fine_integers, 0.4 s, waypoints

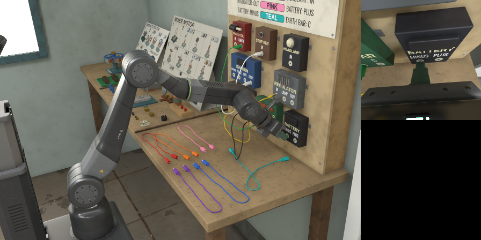R 759 -145 897, 71 0 -70, 0 -100 0, 0. Base. Camera -46 -1096 1541, 36 83 -42, 91 -42 -6
75890,-14488,89712,-28997,-31,-12082,0,0,0,0

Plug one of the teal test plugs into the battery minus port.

76819,-14450,89736,-28914,-23,-12246,34,-13,0,-1
